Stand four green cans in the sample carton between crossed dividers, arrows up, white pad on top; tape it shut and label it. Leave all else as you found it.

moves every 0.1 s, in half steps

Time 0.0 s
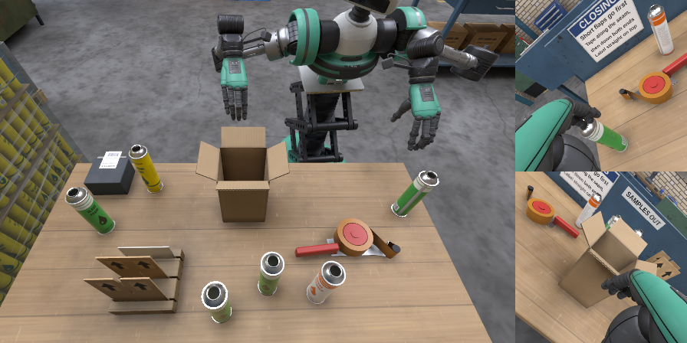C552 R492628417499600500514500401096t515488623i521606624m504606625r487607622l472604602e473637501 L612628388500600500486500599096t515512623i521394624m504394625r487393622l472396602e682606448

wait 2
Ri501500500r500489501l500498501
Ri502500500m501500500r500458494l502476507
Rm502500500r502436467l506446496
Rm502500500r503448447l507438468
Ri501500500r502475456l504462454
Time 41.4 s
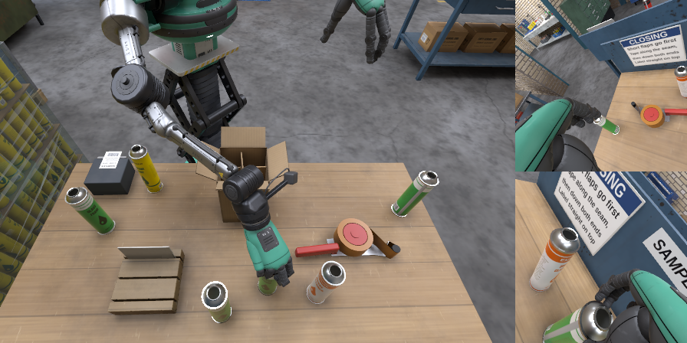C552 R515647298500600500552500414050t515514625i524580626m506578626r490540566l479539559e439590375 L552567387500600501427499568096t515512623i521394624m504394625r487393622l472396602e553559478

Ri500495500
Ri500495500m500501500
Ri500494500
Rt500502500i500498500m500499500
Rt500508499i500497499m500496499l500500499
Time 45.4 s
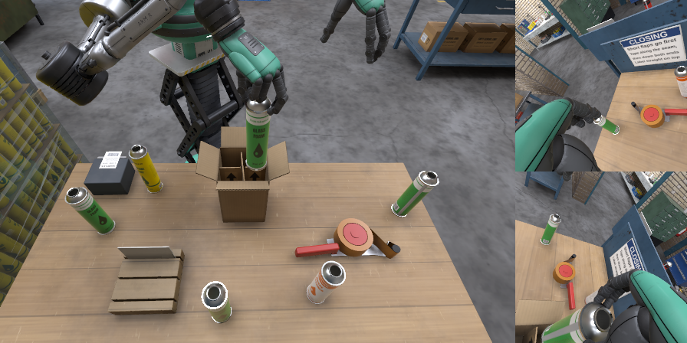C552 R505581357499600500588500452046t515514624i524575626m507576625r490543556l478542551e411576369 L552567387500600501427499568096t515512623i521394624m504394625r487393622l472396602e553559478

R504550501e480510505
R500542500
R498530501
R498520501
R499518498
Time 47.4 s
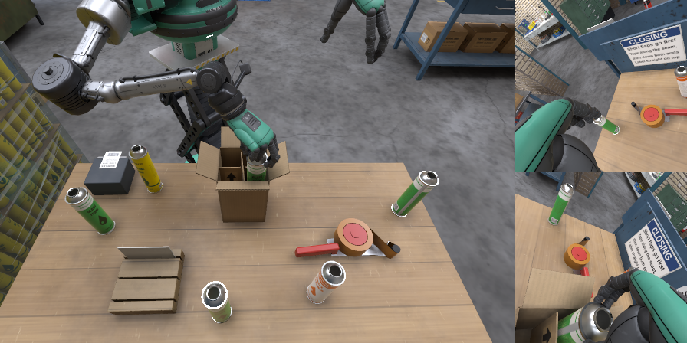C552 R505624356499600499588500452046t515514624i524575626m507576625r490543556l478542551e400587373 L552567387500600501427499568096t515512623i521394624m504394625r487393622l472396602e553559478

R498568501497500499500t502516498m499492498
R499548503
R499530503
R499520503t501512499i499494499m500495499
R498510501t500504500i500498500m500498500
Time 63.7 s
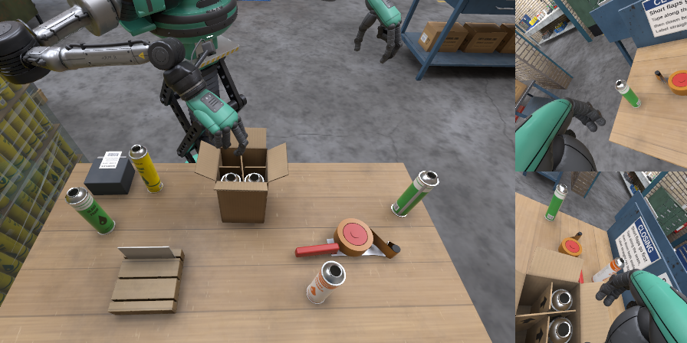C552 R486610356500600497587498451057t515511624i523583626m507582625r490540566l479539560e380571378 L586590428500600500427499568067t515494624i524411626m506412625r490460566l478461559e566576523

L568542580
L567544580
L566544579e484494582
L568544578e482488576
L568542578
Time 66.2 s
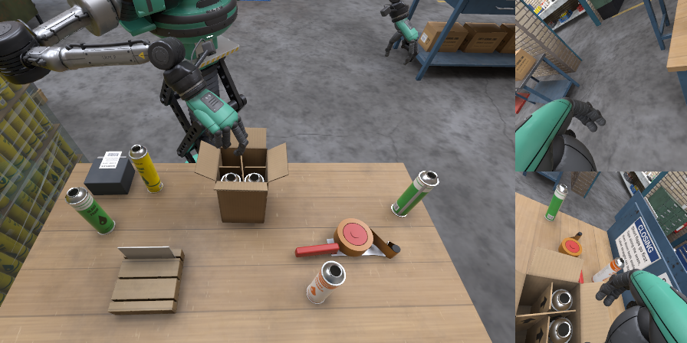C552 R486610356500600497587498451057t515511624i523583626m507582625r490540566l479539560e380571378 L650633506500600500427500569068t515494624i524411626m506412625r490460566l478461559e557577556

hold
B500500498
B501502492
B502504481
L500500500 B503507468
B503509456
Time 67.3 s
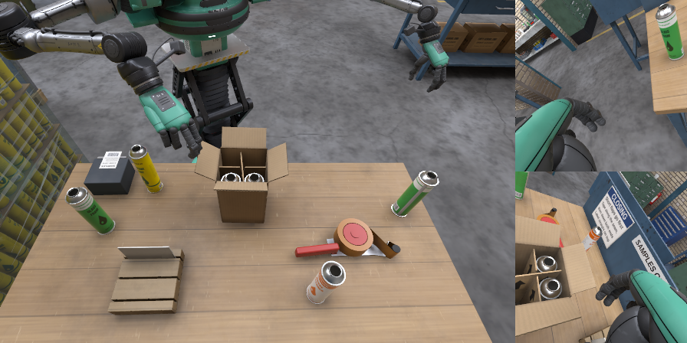C552 R459610355499600497571498430057t515511624i523583626m507582625r490540566l479539560e363571404 L657633455500600500448500586068t515494624i524411626m506412625r490460566l478461559e581577528

B508518416
B509517416
B508517417
B508517420
B507516425
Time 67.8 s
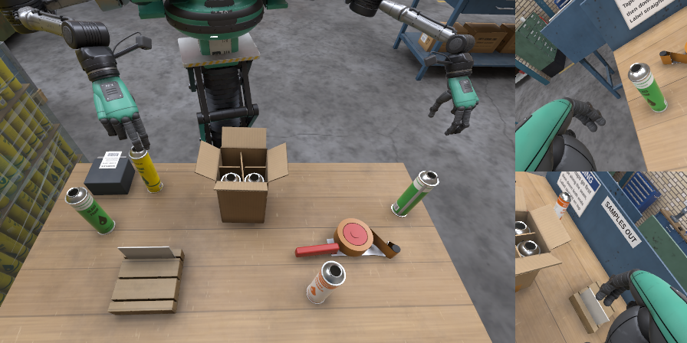C552 R431610362498600497548498412057t515511624i523583626m507582625r490540566l479539560e353571437 L649633400500600500475500597068t515494624i524411626m506412625r490460566l478461559e598577492

B506514432
B505512440
B504511449
B504509460
B503506471
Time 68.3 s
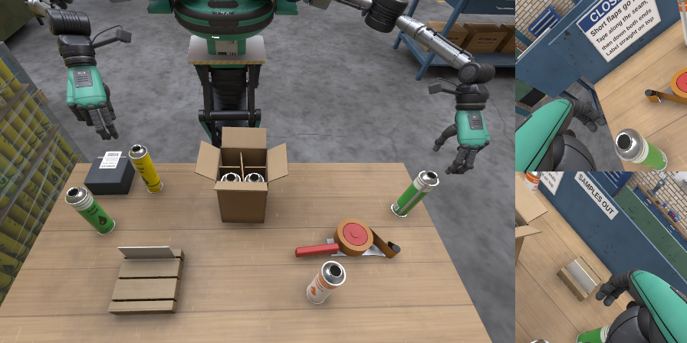C552 R413610371498600498529498404057t515511624i523583626m507582625r490540566l479539560e352571460 L635633365500600500495500600068t515494624i524411626m506412625r490460566l478461559e603577465

B502503484
hold
hold
hold
hold
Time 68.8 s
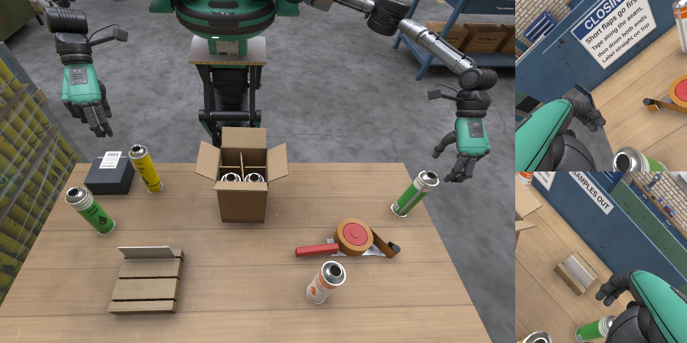C552 R410610373498600498526498404057t515511624i523583626m507582625r490540566l479539560e352571463 L632632360500600500498500600068t515494624i524411626m506412625r490460566l478461559e603577461

hold
hold
L500500500
hold
hold
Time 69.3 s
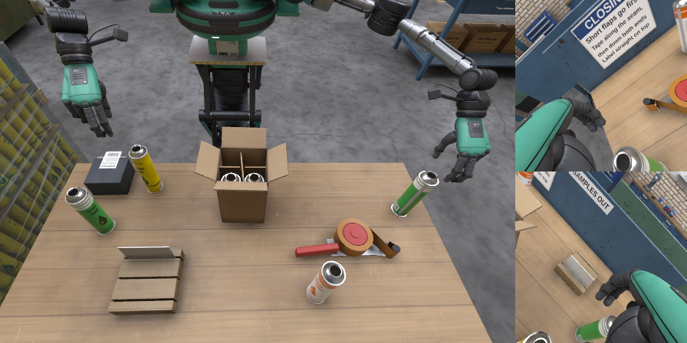C552 R411610373497600498526498404057t515511624i523583626m507582625r490540566l479539560e352571463 L632633360500600500498500600068t515494624i524411626m506412625r490460566l478461559e603577462

L507498513500498500500
L515498524500496500500
L515498524
L510500516
L503500508
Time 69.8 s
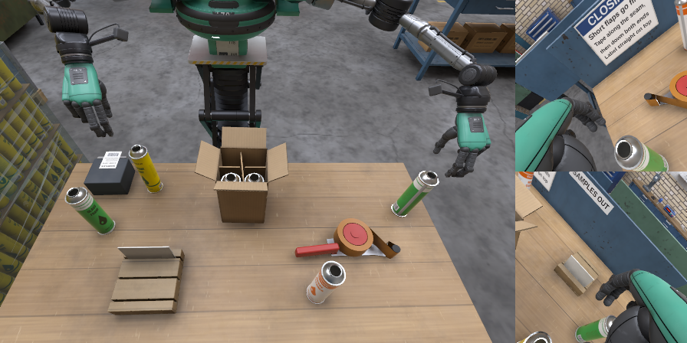C552 R411610373497600498526498404057t515511624i523583626m507582625r490540566l479539560e352571463 L635632364500600500496500600068t515494624i524411626m506412625r490460566l478461559e604575465

L501500504500498500500
L501500502
hold
hold
hold
L497512497
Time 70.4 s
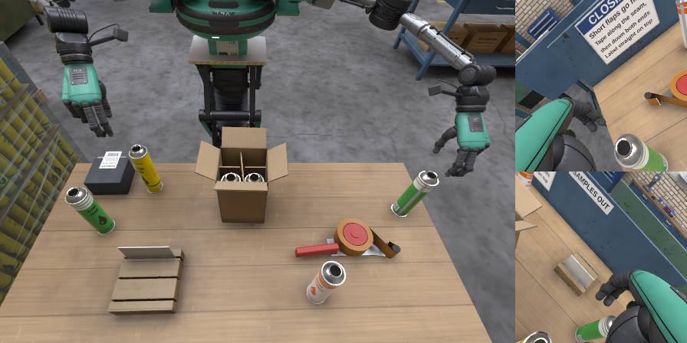C552 R411610373497600498526498404057t515511624i523583626m507582625r490540566l479539560e352571463 L635633365500600500495500600068t515494624i524411626m506412625r490460566l478461559e604575466

L494526494
L490542491
L490546491
L494546494
L497540497
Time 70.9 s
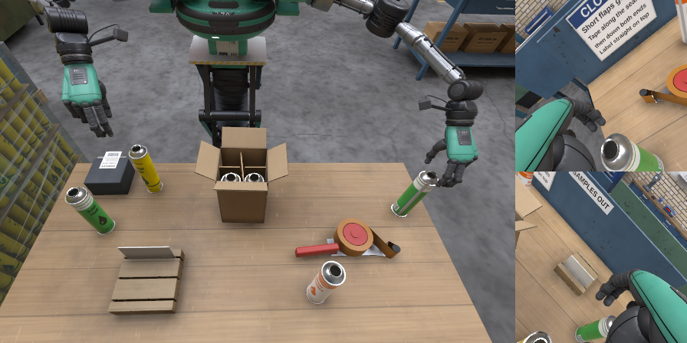C552 R411610373497600498526498404057t515511624i523583626m507582625r490540566l479539560e352571463 L633643363500600500495500600068t515494624i524411626m506412625r490460566l478461559e603579463

L499534498
L500532500t500497500i500502500m500503500
L500524500t500495500i500504500m500505500
L500514500t500495500i500504500
Lt500495500i500504500m501505500
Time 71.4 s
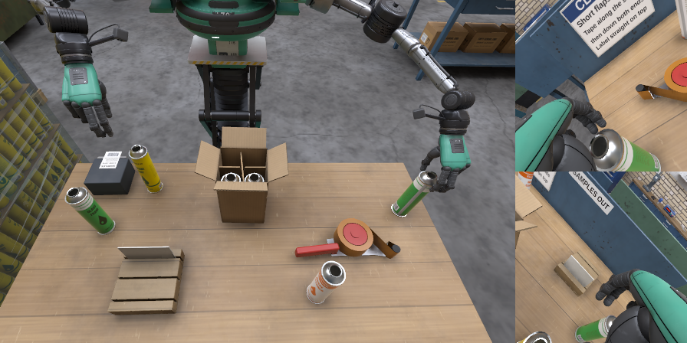C552 R411610373497600498526498404057t515511624i523583626m507582625r490540566l479539560e352571463 L633649363500600500495500600059t515490624i524415626m506416625r490460566l478461559e602582462

Lt500495500i500505500m501505500
Lm500505500
Lt500496500i500505500m500505500
Lt499496500i500505500m500505500
Lt499501500i500505500m500501500
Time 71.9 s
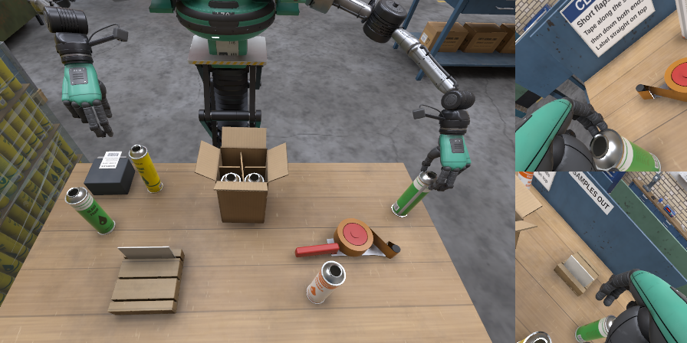C552 R411610373497600498526498404057t515511624i523583626m507582625r490540566l479539560e352571463 L633649363500600500495500600049t515486624i524422626m507422626r490460566l478461559e602582462

Li500502500m500499500
Lt501494499m500503499
Lt501487499i500503500m500506499r500500497l501499498
Lt502483498i499506499m500508498
Lt501485498r500500497l501499497
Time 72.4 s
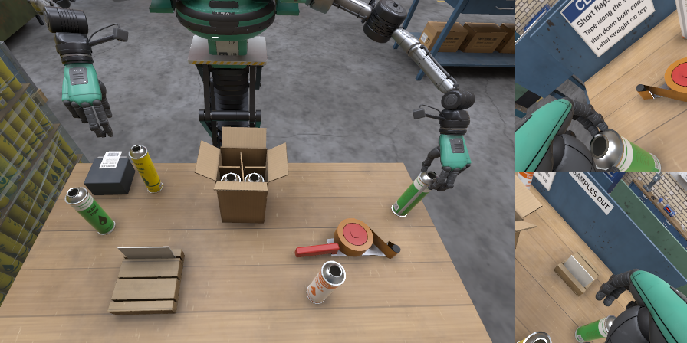C552 R411610373497600498526498404057t515511624i523583626m507582625r490540566l479539560e352571463 L633649363500600500495500600047t515485624i524422626m507423625r490460564l479460558e602582462

Lt501485498i499508499m500509498r500500497
Lr500500497l501500498
L498488501r500500497l500500498
L498470501r500500497l500500498
L496444501500502500500
L490422501501504502500r500499497l500499498
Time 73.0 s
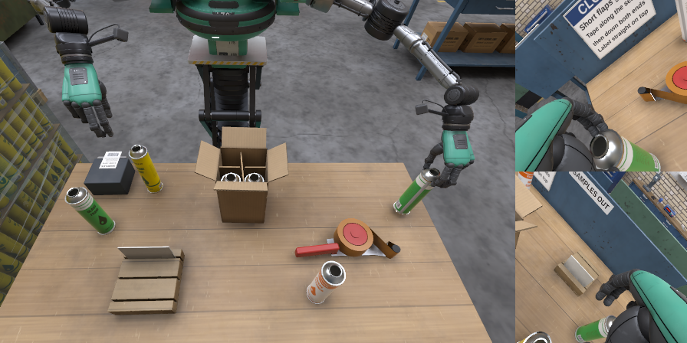C552 R411610373497600498526499404057t515511624i523583626m507582625r490540566l479539560e352571463 L632644363500600500496500600047t515485624i524423626m507423625r490460559l479460554e603580463

L480406503501508502500
L465400504500512500500
L455396505500516500500r499499499l500499498
L451394507500516500500
L451392505501518502500
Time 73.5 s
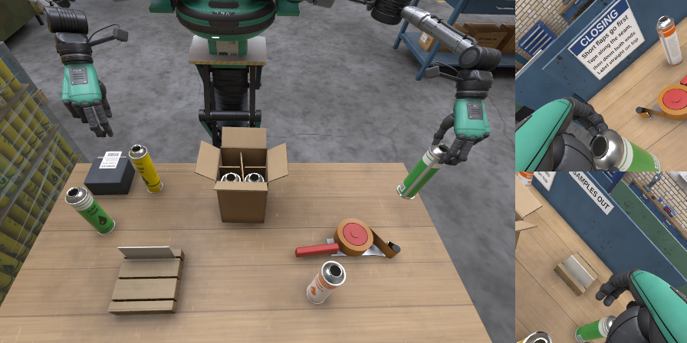C552 R411610373497600498526499404057t515511624i523583626m507582625r490540566l479539560e352571463 L624619363500600500506500600047t515485624i524423626m507423625r490459557l478459551e605571468

L451394505501518502500r500498499
L451394505501518502500
L453394506500516500500
L451396505500516500500
L447398506501518502500e494492470
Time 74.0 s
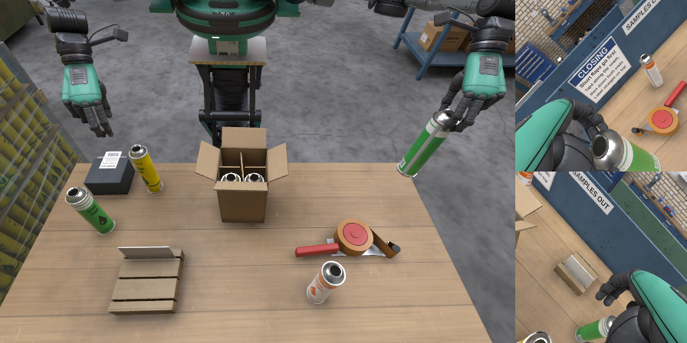C552 R411610373497600498526498404057t515511624i523583626m507582625r490540566l479539560e352571463 L612592364500600500521500598047t515485624i524423626m507423625r490457556l478458551e605568466

L439404507501518502500
L428410506500518500500
L413426507500520500500
L401442509500520500500
L393462510500520500500
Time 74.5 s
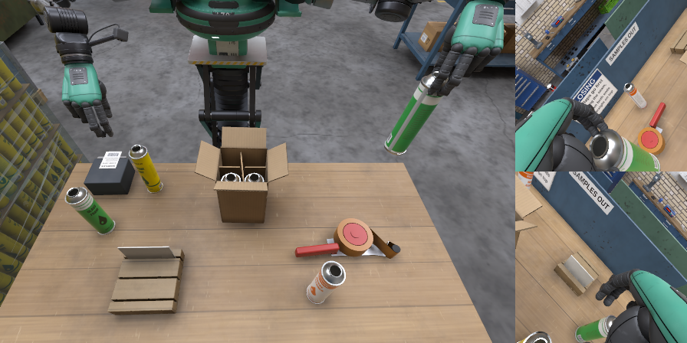C552 R411610373497600498526499404057t515511624i523583626m507582625r490540566l479539560e352571463 L592572366500600500537500593047t515485624i524423626m507423625r490457556l478458551e603567458

L388478512501518502500
L385490511501518502500
L385496511501518502500
L385500511500516500500e485506469
L385500511500516500500e485502469
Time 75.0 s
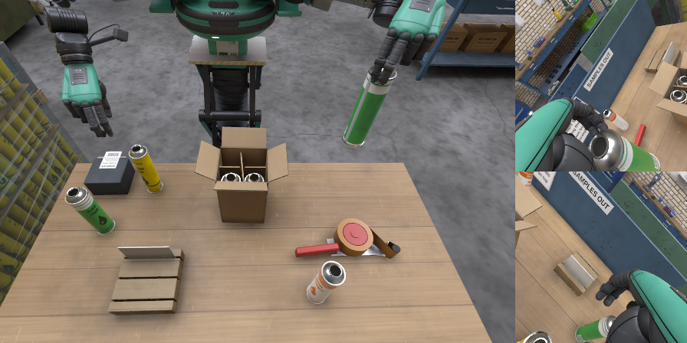C552 R411610373497600498526499404057t515511624i523583626m507582625r490540566l479539560e352571463 L563569368500600500551500586047t515485624i524423626m507423625r490457556l478458551e600569452

L385500511501516502500e481504464
L386506513501518502500
L385508511501518502500
L387514510500518500500
L387520510500516500500
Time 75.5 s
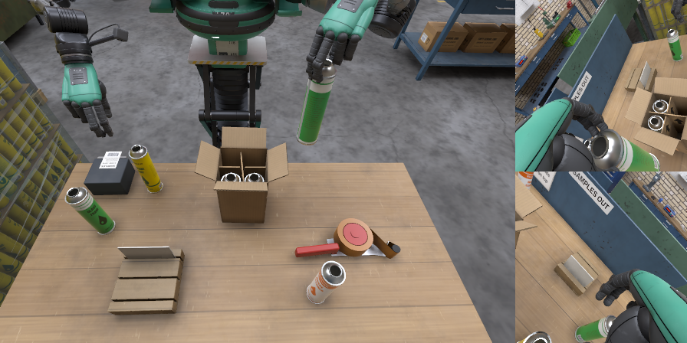C552 R411610373497600498526498404057t515511624i523583626m507582625r490540566l479539560e352571463 L534571370500600500563500578047t515485624i524423626m507423625r490457556l478458551e594571441

L388524512500516500500
L396524511501516502500
L414520509501514502500
L436516506501510502500
L453512506498506501500
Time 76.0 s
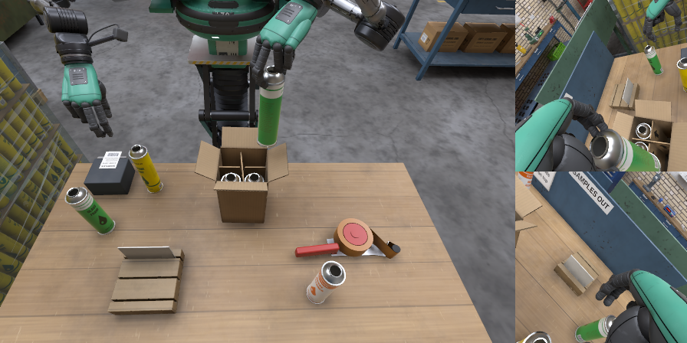C552 R411610373497600498526498404057t515511624i523583626m507582625r490540566l479539560e352571463 L510576372500600501572499569047t515485624i524423626m507423625r490457556l478458551e584574430

L470508504498504501500
L482504502
L492502501500502500500
hold
L500500500
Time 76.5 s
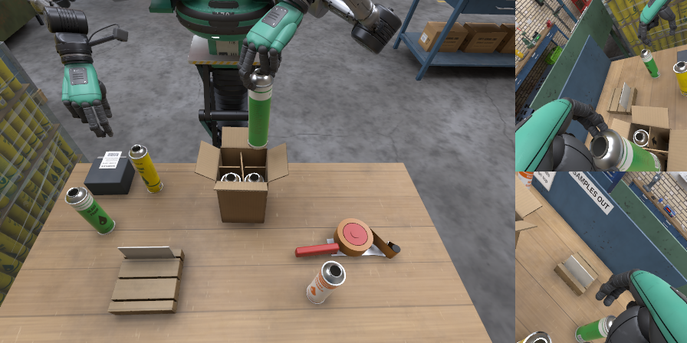C552 R411610373497600498526498404057t515511624i523583626m507582625r490540566l479539560e352571463 L506578372500600500574500567047t515485624i524423626m507423625r490457556l478458551e582575428

hold
hold
L497514499501500502500
L494532496
L494548496
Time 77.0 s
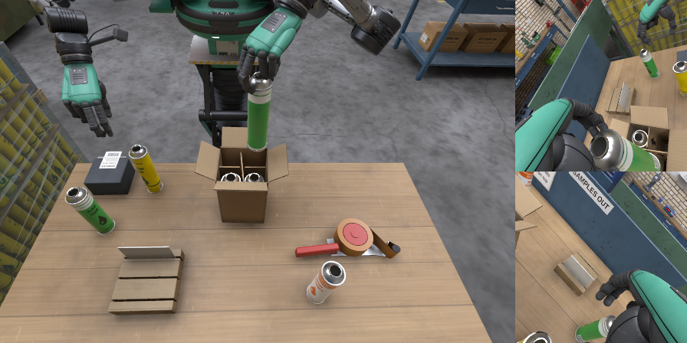C552 R411610373497600498526498404057t515511624i523583626m507582625r490540566l479539560e352571463 L505581372499600500574500567047t515485624i524423626m507423625r490457556l478458551e582576429

L497554497
L499546498
L500534500
L499522503
L499518504e506498506
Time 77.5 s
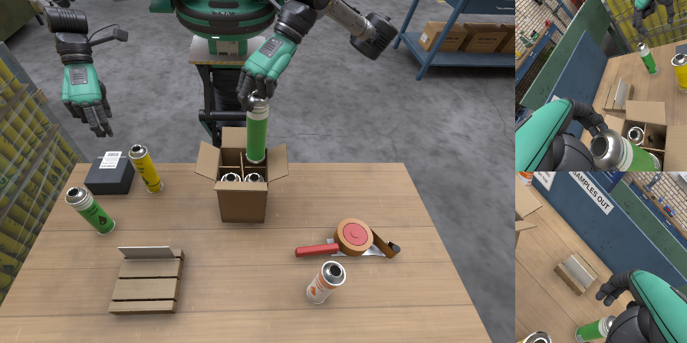C552 R411610373497600498526498404057t515511624i523583626m507582625r490540566l479539560e352571463 L505591371499600500574500567047t515485624i524423626m507423625r490457556l478458551e584581431

L501518504
L501518502
L501520502
L500518500
L500512500
